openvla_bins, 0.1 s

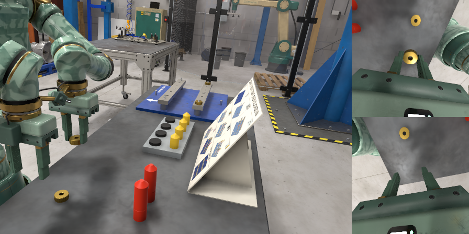R -298 107 530, -9 93 37, 97 17 -18, 54. L -261 52 680, -8 93 36, -97 -16 18, 33. Base. Camera 464, 9 -92 -37

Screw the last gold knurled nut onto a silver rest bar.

132 123 143 128 128 128 125 131 116 139 128 128 128 53 128 128 128
